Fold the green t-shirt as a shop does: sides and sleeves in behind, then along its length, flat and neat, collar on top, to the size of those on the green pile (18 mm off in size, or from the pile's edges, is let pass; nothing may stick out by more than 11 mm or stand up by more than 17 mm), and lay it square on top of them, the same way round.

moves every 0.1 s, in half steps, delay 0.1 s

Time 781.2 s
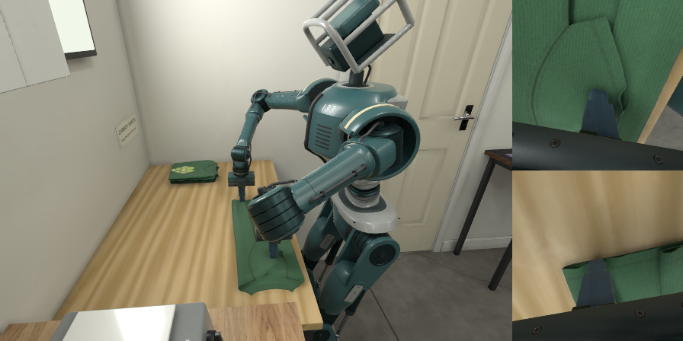C527 R484663504499600499600501507000e507568565 L513663420499600500600501507000e509573353

R510502502 L516500499
R510500502 L516500499
R512500502 L516500499
R512502500 L516500499
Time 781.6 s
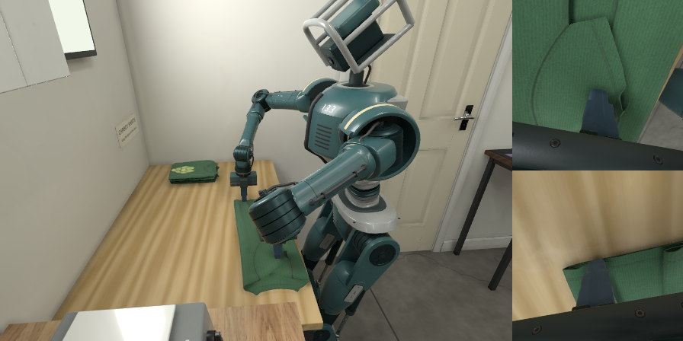C527 R486663505499600499600501507000e508568566 L517663420499600500600501507000e509574352

R508502500 L512500500
R506498502500500500510 L508498500500500500510
R504486502500500498508 L506486502500500500508
R500474502500500500517 L506474504500500500517
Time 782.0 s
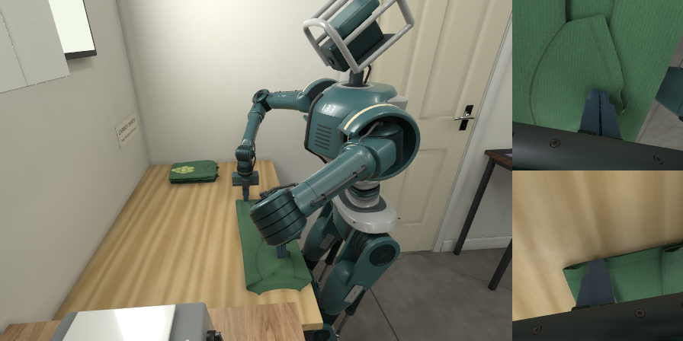C527 R488662505500600499600501507003e509568566 L519662420499600500600501507005e510575352

R496462502 L502462508
R496456504500500500517 L500456510500500500516
R492454502 L496454510e490470506
R486454502502500500512 L490454510500500500511e490466506
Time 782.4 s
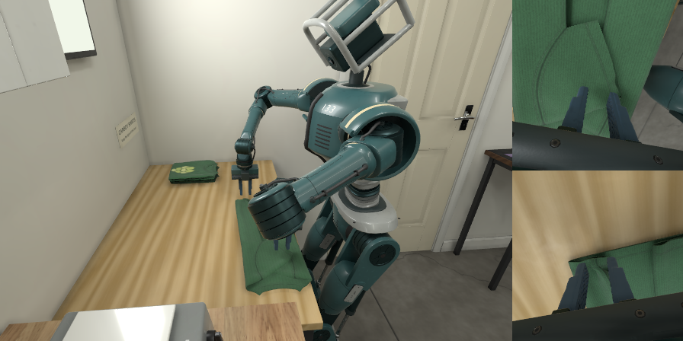C527 R487654506499600499600501507027e511565569 L520654422499600500600501508027e509571352

R478454503 L486454512
R474458503500500498508 L482456513500500498508
R474466503 L482464513
R476472501 L482470511
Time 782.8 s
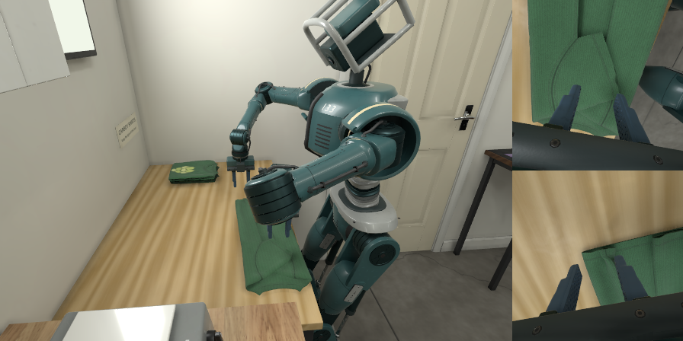C527 R482644506500600500600500507044e512560570 L517644424500600500600500508044e507565353

R488484500e496488498 L488484504
Re498492500
L500500500
hold
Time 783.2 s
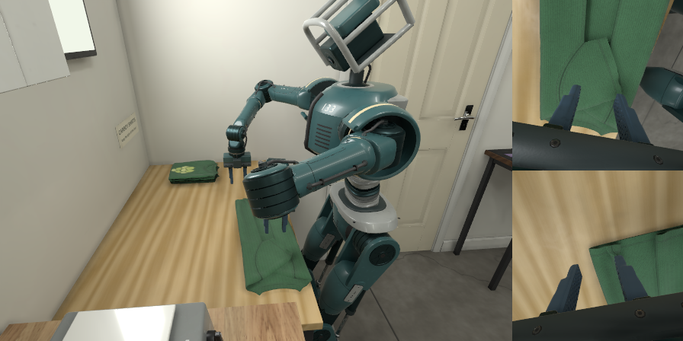C527 R480641506500600500600500507044e511558569 L515641425500600500600500508044e507562354

R498500500
R498500498 L500500498
R496500496 L498500496 B498498500
R494500494 L494500494 B497497500
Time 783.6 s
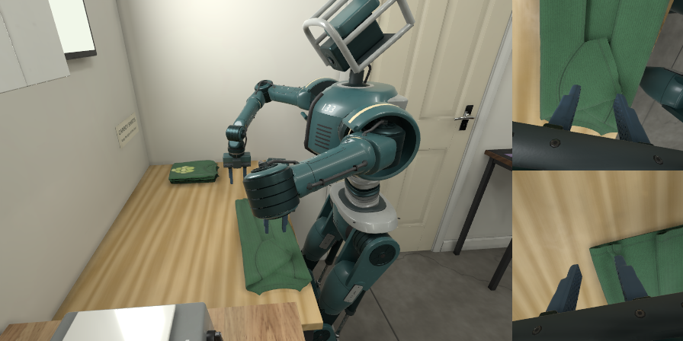C527 R480641506500600500600500507044e511558569 L515641425500600500600500508044e507562353

R494500492 L492500492 B496496500
R492500488 L490500488 B495495500
R488500486 L487500484 B494493500
R485500484 L487500484 B493493500
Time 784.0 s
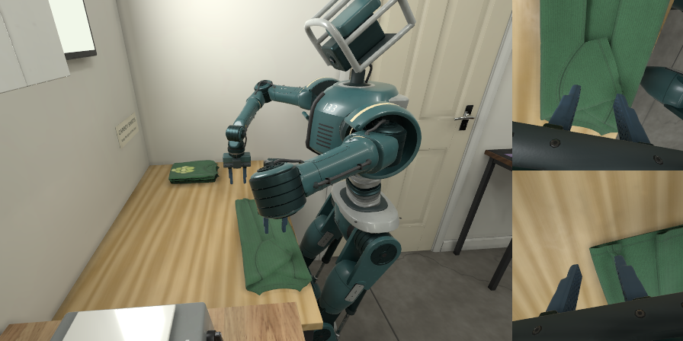C527 R480641506500600500600500507044e511558569 L515641425500600500600500508044e511561353

R485502482 L483500483 B492492500
R483500481 L481500481 B491491500
R481500479 L481500479 B490490500
R479500479 L481500479 B490490500
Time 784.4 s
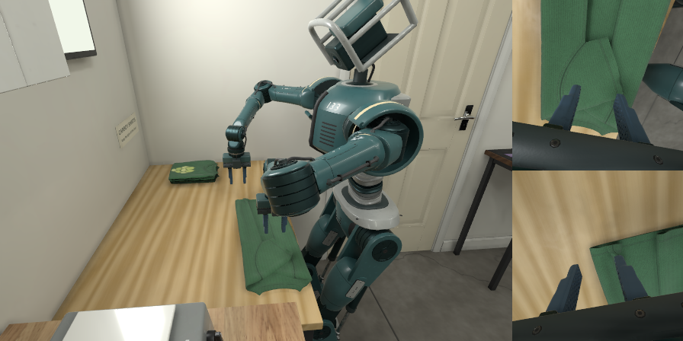C527 R480641506500600500600500507044e510559569 L514641425500600500600500508044e515560354

R479500477 L481500477 B490489500
R477500475 L479500475 B489489499
R477500475500500502500 L477500475 B488488499
R479498477 L479500475500500502500e515490481 B488488500
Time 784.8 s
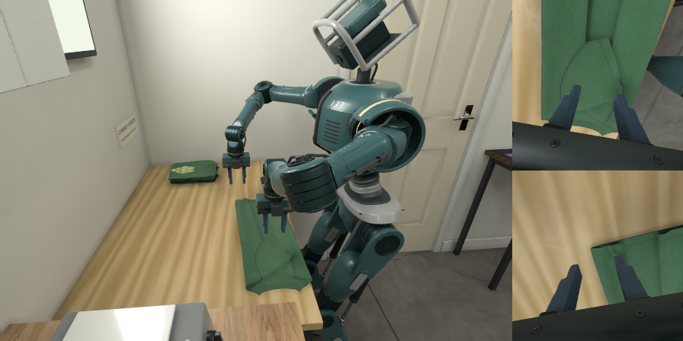C527 R479641506500600500600500507044e510559569 L514641425500600500600500507044e523559354

R477500475 L477500475e515490483 B489488500
R477502475e481496473 L477500475e516492485 B489489500
R477500475 L477500475 B489488500
R479498477 L479498475 B489489500
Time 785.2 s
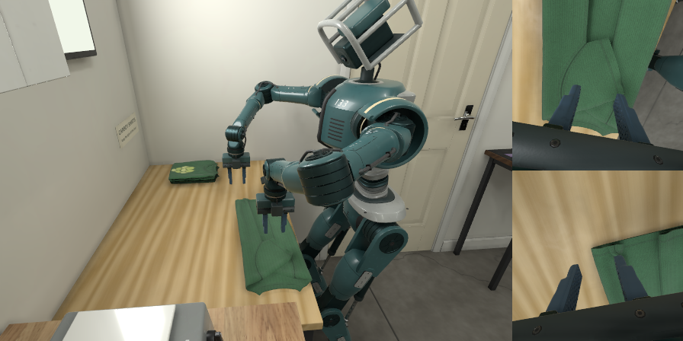C527 R479642506500600500600500507044e511559569 L514641425500600500600500507044e531558356

R481500479 L481498477 B489489500
R479500479 L479500479 B490490500
R481500479 L481502479 B491490500
R483500481 L483500483 B491491500
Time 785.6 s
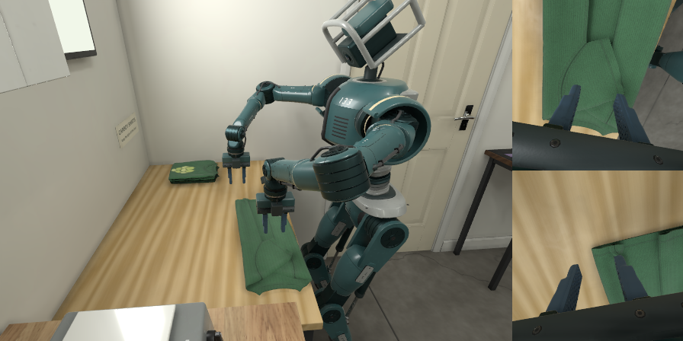C527 R479641506500600500600500507044e512559569 L514641425499600500600501507044e538557359

R485500482 L485500482 B492492500
R487500484 L487500484 B493493499
R488500488 L490500486 B494494499
R490500490 L490500490 B495495500
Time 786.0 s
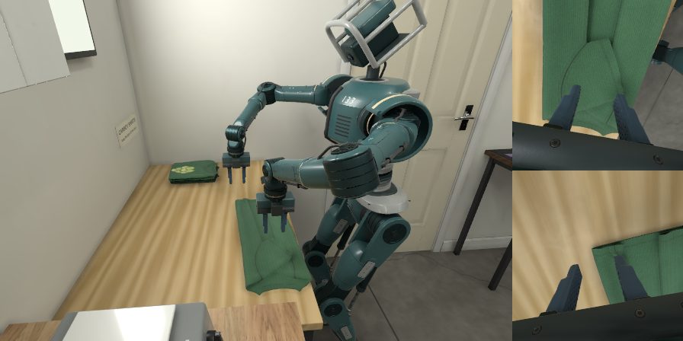C527 R479641506500600500600500507044e514560569 L514641425500600500600500507044e544557362

R494500492 L494500492 B497497500
R496500494 L496500494 B498498500
hold
R498500498 L498500500
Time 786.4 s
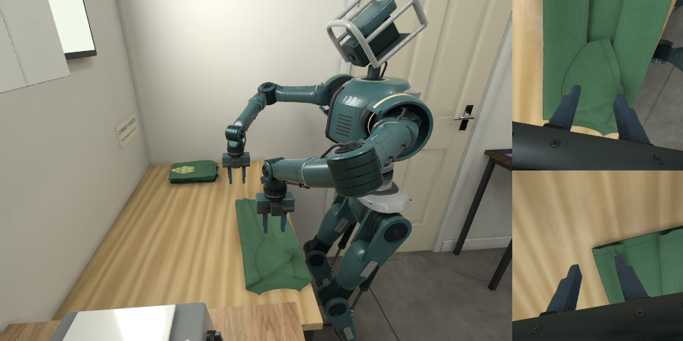C527 R479641506500600500600500507044e514561568 L514641425500600500600500507044e545557362

hold
hold
hold
R504500500500496500500 L496500506500496500500
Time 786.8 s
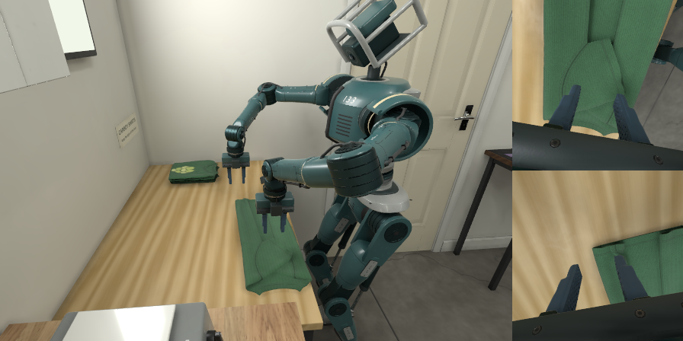C527 R479641506500600500600500507044e514561568 L513641425500600500600500507044e545557362

R508500500500492500500 L492500514500492500500
R514500502502486502500 L487500522498486498500
R518500501502482502500 L483500531498482498500
R524500501502476502500 L479500539498478498500
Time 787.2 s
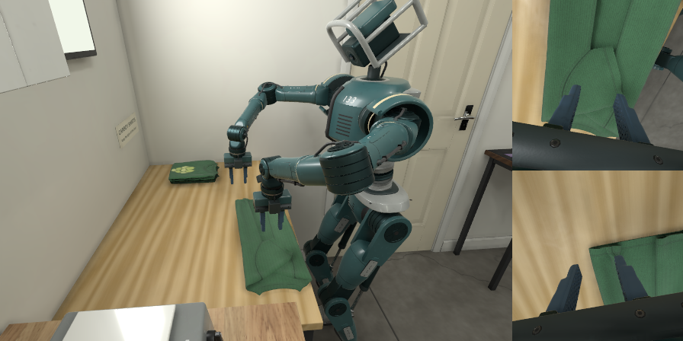C527 R481641506499600500599501515044e514560569 L511641428500600499599500515044e542557365

R526502501502472502497 L475500543498472496497
R528502501502470502500 L474500549498470496500
R530502501502470502500 L472500551498470498500
R530502501502470502500 L474500551498468498500
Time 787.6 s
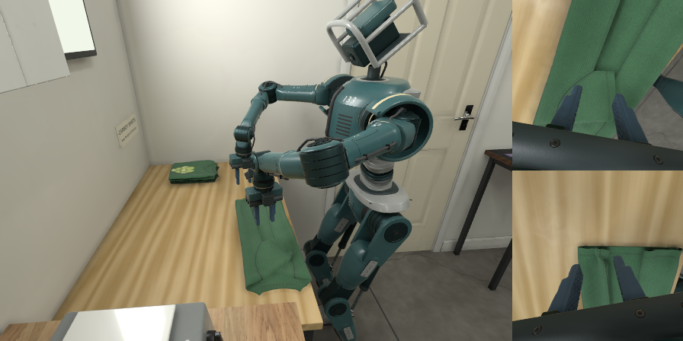C527 R487642506497600502594503535041e515560571 L506641438503600497594498535041e534558374

R528504501502468502500 L474500551500468498500
R528504499502468502500 L476502551500470496500
R528504499502468504500 L478502551498470496500
R528504499502470504500 L478502551498468498500
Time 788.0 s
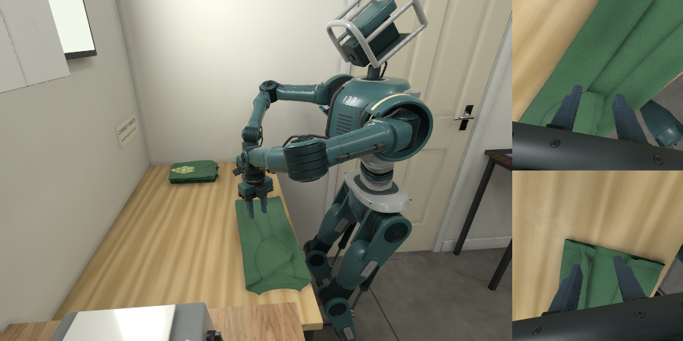C527 R493642506494600502583504556041e516559572 L501642449506600497583496556041e527561384

R526504499502470502497 L478502551498468498497e476500551
R526504499504468502500e500492500 L480504551498470498500e478506553
R526504499504468502500e498494500 L480504553498470498500e480510555
R526504499502468502500e500492498 L482504553498470496500
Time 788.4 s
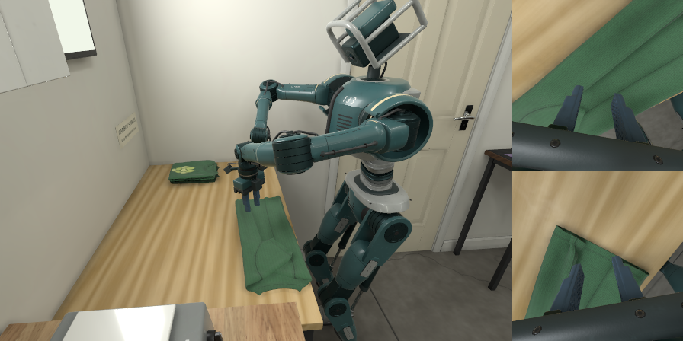C527 R499643506491600503567504574038e516558573 L496642461508600497567497574038e521562395

R526508501502470502500e500500504 L482506551498468496500
R524506499502470502500e500502504 L482508551498468498500
R526508499502468502500 L484510553498470498500
R524510497502468502500 L484514553498470498500
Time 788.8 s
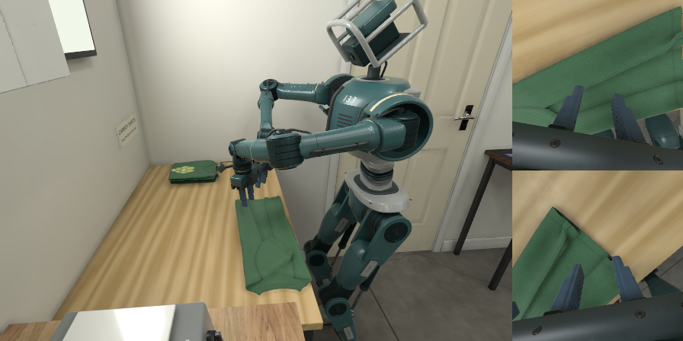C527 R504644506489599502548504588038e516558573 L492644472511599497548497588038e518564407

R522512497502470504497 L484516553498468498497
R524514499502470504500 L484518551498468496500
R524516499502468502500 L484520551500470498500
R522518497504468502500 L486522552500470498500
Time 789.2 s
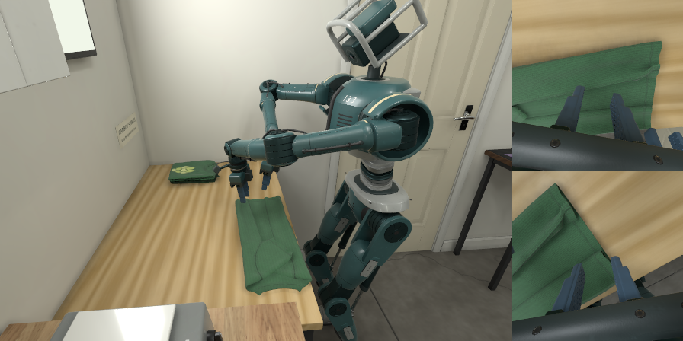C527 R510648506486599500523503597035e516559573 L488648485515599499523497597035e517570423

R520520497504470502500 L486522552498470498500
R520520497502470502500e496504488 L486524552498470498500
R520520497502470502500e496504492 L488524548498470498500
R516516497502474502500e496502492 L491520542498474498500
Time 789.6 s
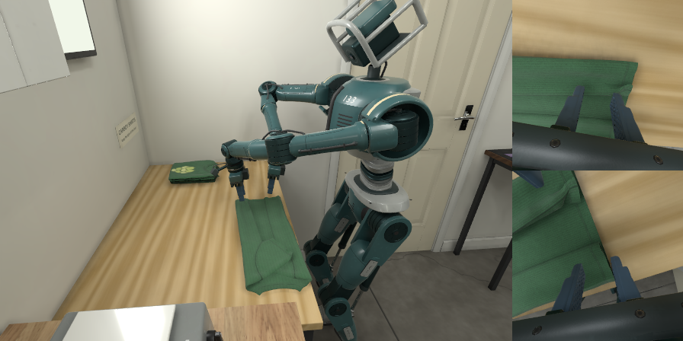C527 R514652505484599499503501600035e515560571 L486652495516599501503499600035e518574434

R514514498500480502500 L493516534498480498500
R510512500500486502500 L495514526500486500500
R508508500502490502500 L497510518500490500500
R504504498
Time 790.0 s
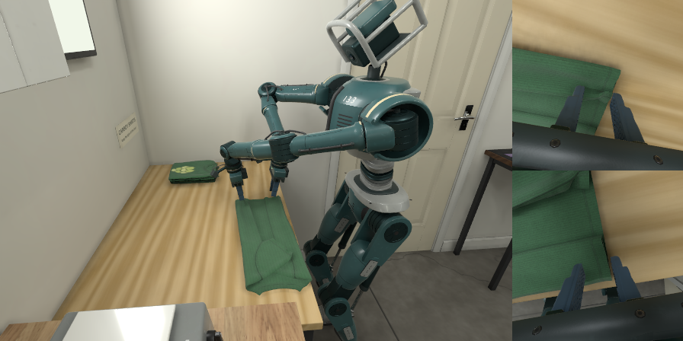C527 R517655505483598498489500599035e515561570 L485656501517598502489500599035e521578445

R500502500500498500500 L498500502500498500500
hold
hold
R500506498 L500508500
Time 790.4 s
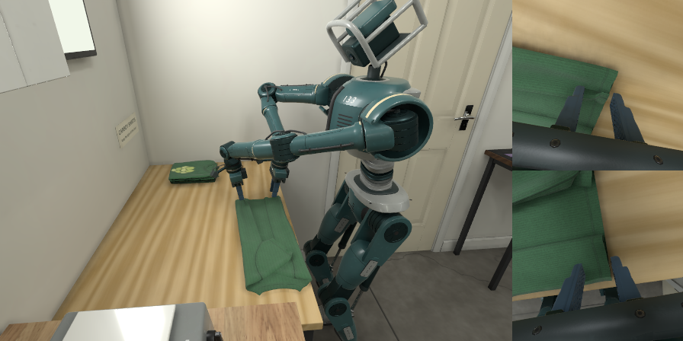C527 R517655505482598498487500599035e515562570 L484656502517598502487500599035e522578447

R500514496 L498516498
R502520496 L498520498
R502520494 L496522498
R500518494 L496520498
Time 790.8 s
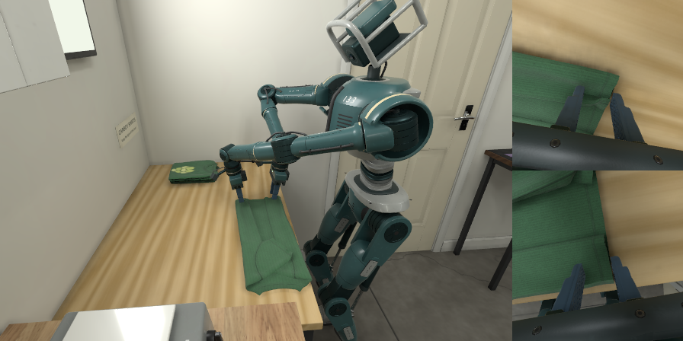C527 R517658504482598498487500599035e514563569 L484659502518598502487500599035e523580449

R500516496 L498518498
R500510498500500498500
L500504498
hold
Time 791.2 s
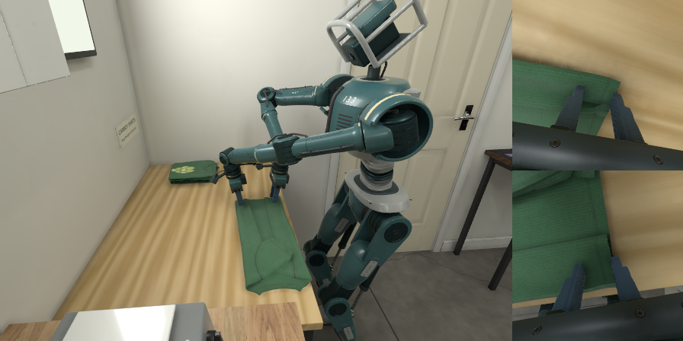C527 R517661503483599498487500599035e514566567 L484662502518598502487500599035e525582451

hold
hold
R500502500 L500502500
R500504500 L500506500
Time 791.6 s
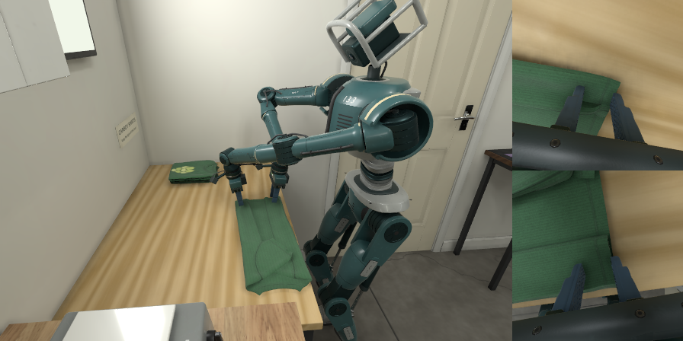C527 R517661503483599498487500599035e514566567 L484662501517598502487500599035e525582451

R500506500 L502508500
R500506500 L502506500
R498506500 L502506500
R498504500 L502508500
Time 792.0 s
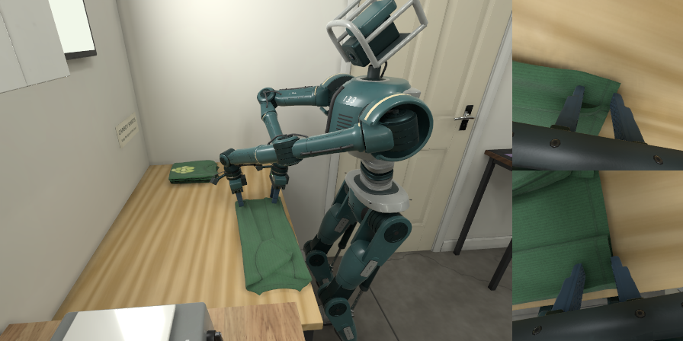C527 R517662503483599498487500599035e514567567 L484663501517598502487500599035e525583451

R500504500
R500506500
R498506500
R498506500
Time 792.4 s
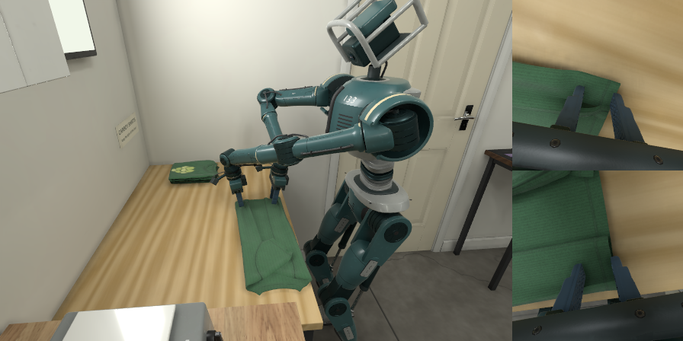C527 R517663503483599498487500599035e514567567 L484664501517598502487500599035e525583451

hold
hold
hold
R498504500
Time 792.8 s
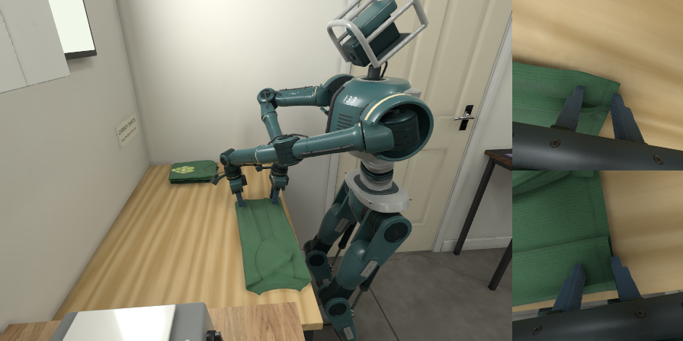C527 R517663503483599498487500599035e514567567 L484664501517599502487500599035e525583451

hold
hold
hold
R498504500500500500493 L502506500500500500494
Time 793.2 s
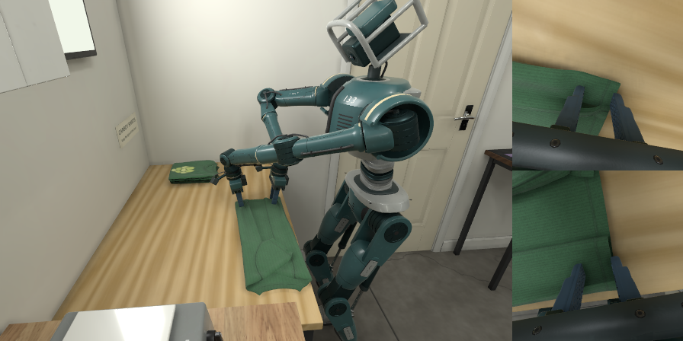C527 R517663503483599498487500599035e514567567 L484664501517599502487500599035e525583451

R498504498 L502506498
R500506496 L502506496500500500495
R500506494500500500497 L502506494
R500504494500500500492 L500506494500500498496
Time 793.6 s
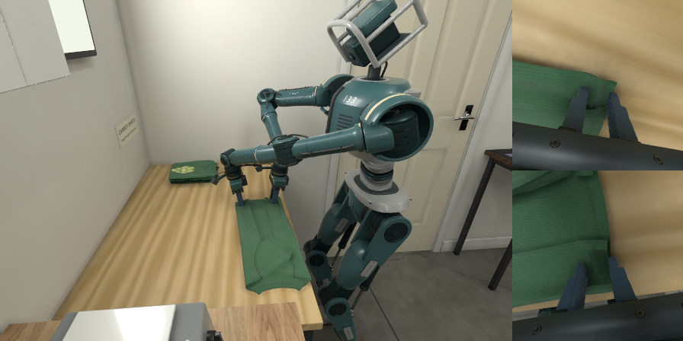C527 R517663503483599498487500599026e514567566 L484664501517599502487500599025e525583450

R500504496 L500506494
R500506498500502500497 L502506494500500500496
R500506496 L502506492
R500506496500500500495 L502508494500500500495
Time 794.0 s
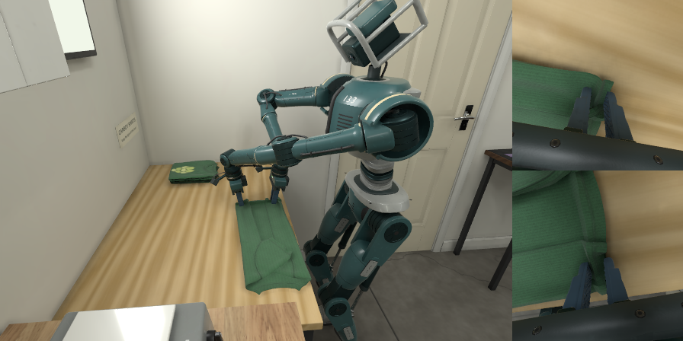C527 R517663502483599498488500599018e513568565 L484664500517599503487499599018e524583449

R500506496 L500506492
R500506496500500500496 L500506492498500500496
R500506494 L500506492
R500506496500500500496 L500506492500500498496
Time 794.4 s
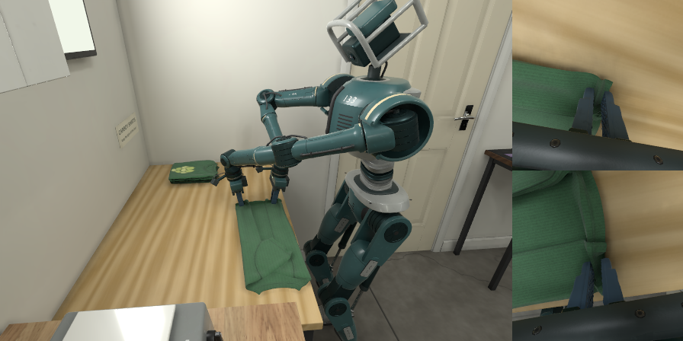C527 R517663501483598498487500599012e513568564 L484664499517599502487500599012e523582447

R502506496 L500506492
R502506496 L502508494500500500497
L500506496
L500506496
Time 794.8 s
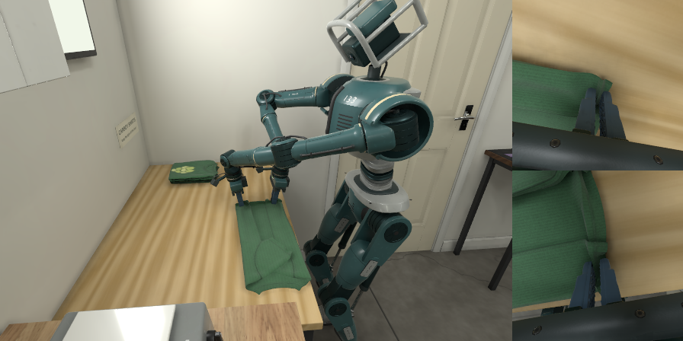C527 R517663500482598498487500599008e513568563 L484664499517599503487499599007e523582445

R500504500500500498497
R500506500500500498497
hold
hold
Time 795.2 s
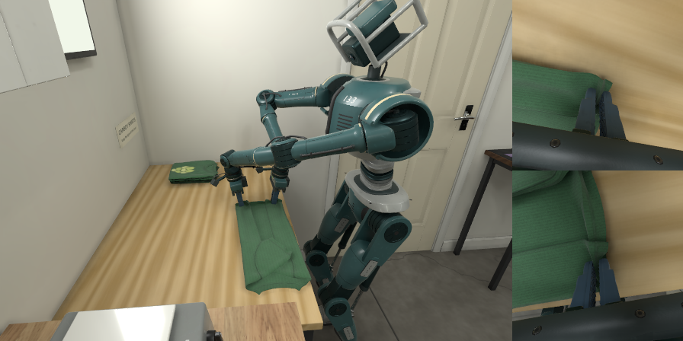C527 R517663500483599498487500599007e513568563 L484664498517599503487499599007e523582445

R500504500
hold
R500506500
hold
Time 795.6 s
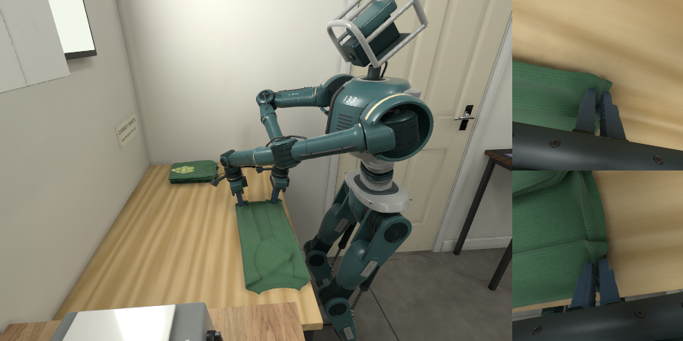C527 R517663500483599498487500599007e513568563 L484664498517599503487499599007e523582445

hold
hold
hold
R500498500 L500502496
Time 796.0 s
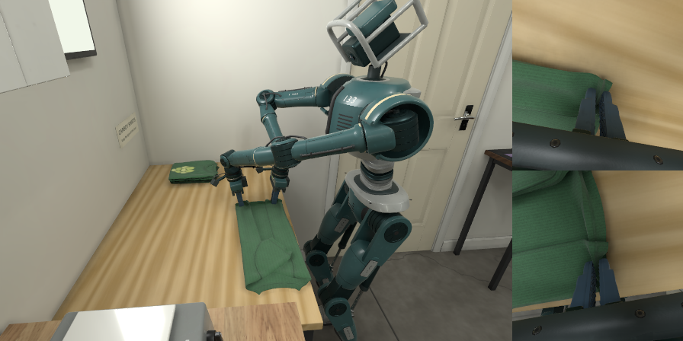C527 R517663500483599498487500599007e513568563 L484664498517599503487499599007e523582445

R500488498498500500500 L500494496498498498500
R500480496500500500500 L502484494
R500474496 L502474496500500500500
R500468492502500502500 L502468494
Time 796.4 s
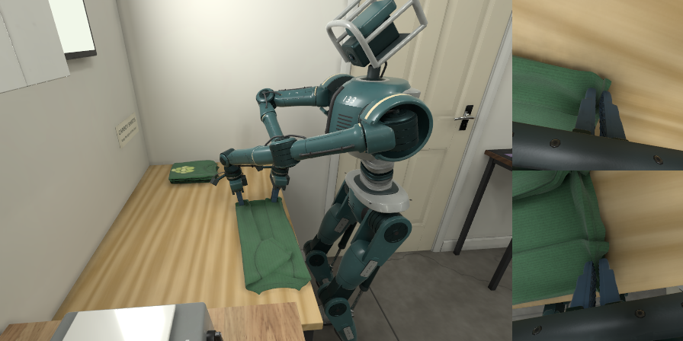C527 R517660499483599498487500599007e513567564 L485661498518598502487500599007e522581444

R500464492504500502500 L500464492502500500500
R502466490 L502464490504500500500
R502466490504500500500 L502464488504500500500
R502466488504500500500 L502466488504500500500
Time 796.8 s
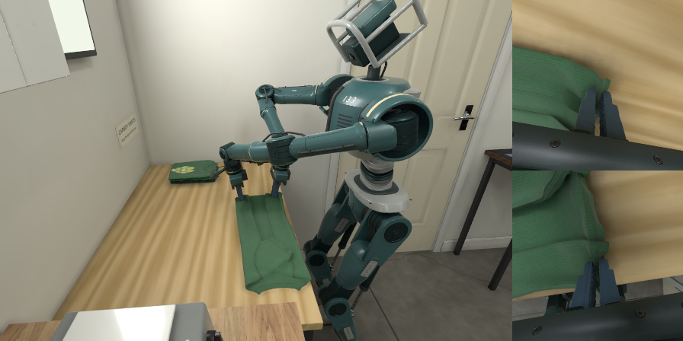C527 R517652498482598500487498599007e512562562 L485654496517598504487498599007e519576437

R502466486504500500500 L502466488506500500500
R501468484506500500500 L503466484506500500500
R501468482506500502500 L503466482506500500500
R501468480506500502500 L503468482506500502500
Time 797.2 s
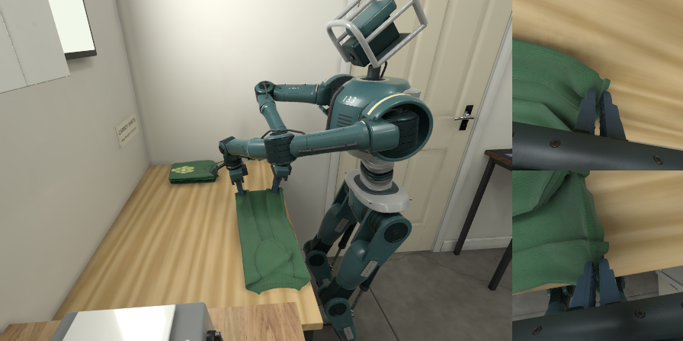C527 R518645494482598504487494599007e511558559 L485646492517598508487494599007e517572429

R503468478506500500500 L503470480506500502500
R503472478506500500500 L503470478506500500500
R503474476506500502500 L501472476506500500500
R501474476506500502500 L503474476506500500500
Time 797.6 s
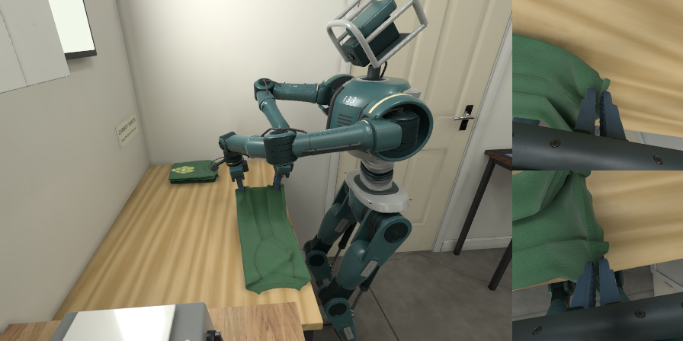C527 R519638490482598508487489599007e509554552 L486640488516598512487490599007e516568420

R501476474508500500500 L503476476508500500500
R503478474508500500500 L503476474508500500500
R503478472506500502500 L505478472508500502500
R503482472506500502500 L505482472506500502500
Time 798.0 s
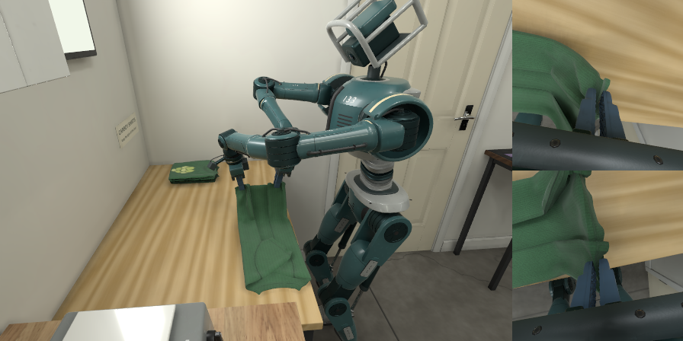C527 R519632483481597514487484598007e508551542 L487634482515597518487484598007e518565408

R503486474506500502500 L503486474506500500500
R501488480506500502500 L501490480
R502492486 L502492486504500500500
R502496494502500500500
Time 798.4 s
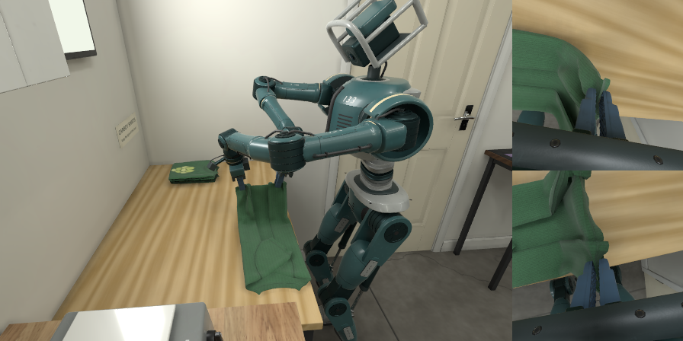C527 R520630479480596517487480597007e508550537 L487632477515597521487481597007e519564403

hold
L500500500
hold
hold
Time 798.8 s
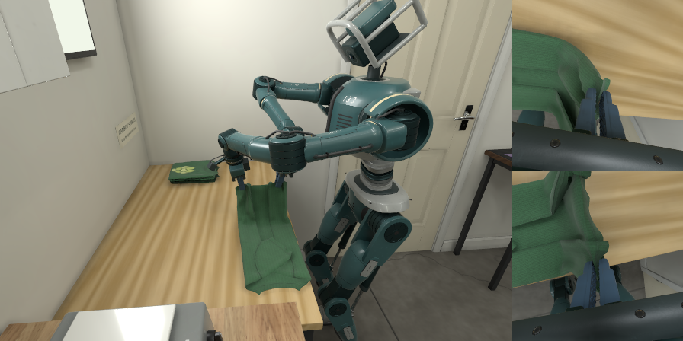C527 R520630479480596518487479597007e508549535 L487631477515596522487480597007e519564402

hold
hold
hold
B500503500
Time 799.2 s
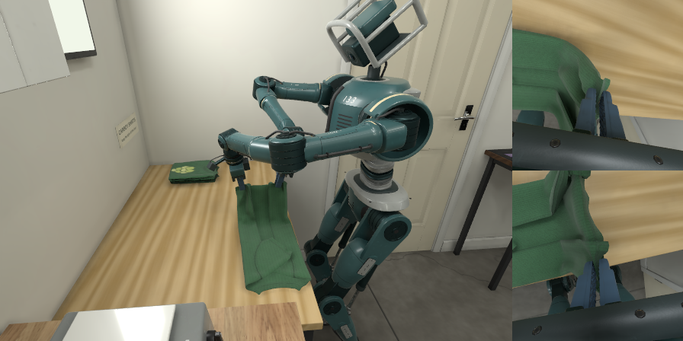C527 R520630479480596518487479597007e508549536 L487631477515596522487480597007e519564402

B500508500
B499513500
B499518500
B499523500
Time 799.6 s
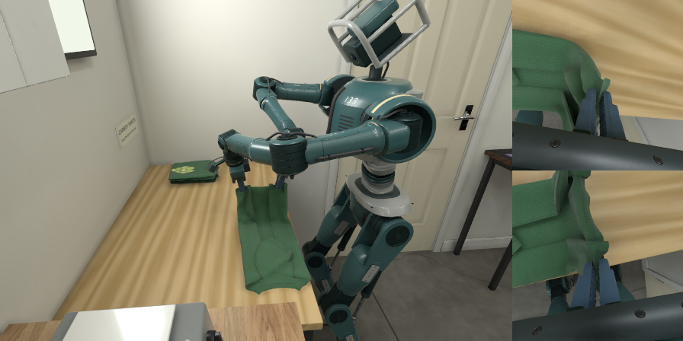C527 R520630475480596518487480597007e509550533 L488631473515596522487480597007e519564399

B498527500
B498530500
B498532500
B498534500
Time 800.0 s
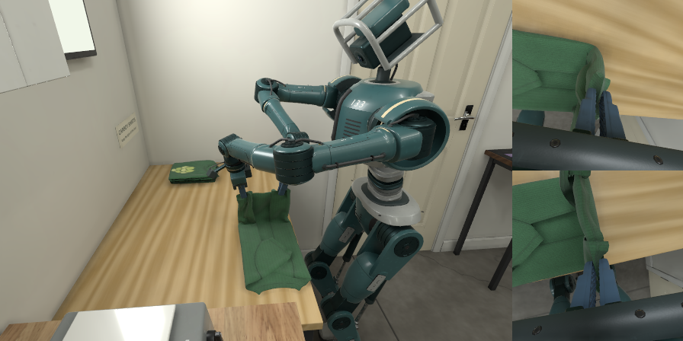C527 R522630463480596518487479597007e510550522 L489631461515596522487480597007e521564388

B498536500
B498537500
B498537500
B498536500
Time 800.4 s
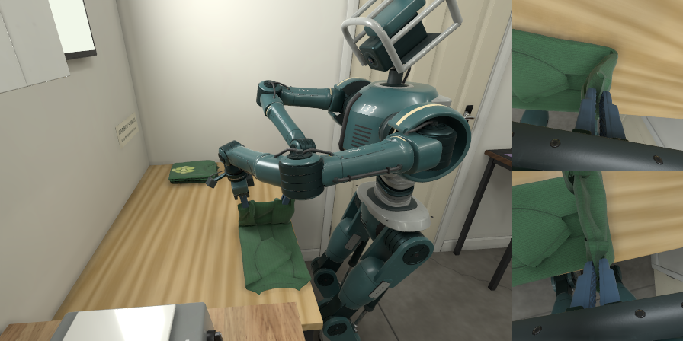C527 R524630447480596518487479597007e512550506 L491631445515596522487480597007e523564372

B498535500
B498532501
B498529501
B498525500
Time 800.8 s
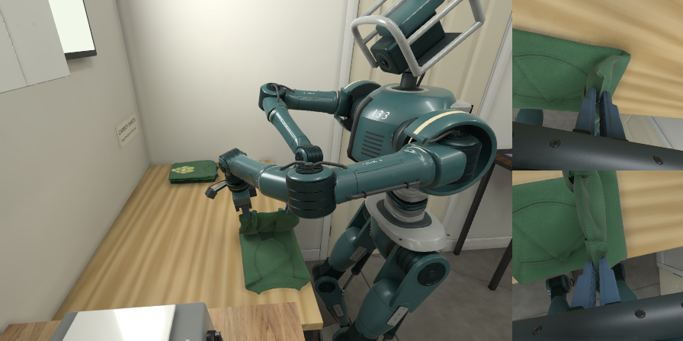C527 R526630432480596518487479597007e514550491 L493631430515596522487480597007e525564357

B499522499
B499517500
B499512500
B500507500
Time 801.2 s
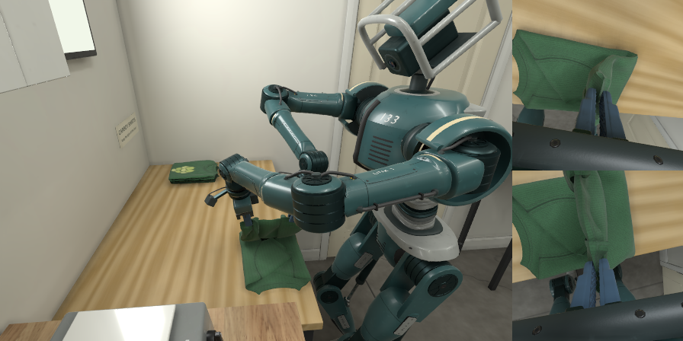C527 R527630424480596518487479597007e515550481 L494631422515596522487480597007e526564348

hold
hold
hold
hold
